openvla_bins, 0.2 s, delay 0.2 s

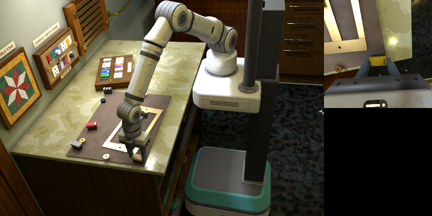R -98 191 1253, 9 79 60, 92 17 -36, 47. Base. Camera 940, -9 -79 -60

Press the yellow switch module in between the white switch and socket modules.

127 124 126 128 128 128 83 128 128 128
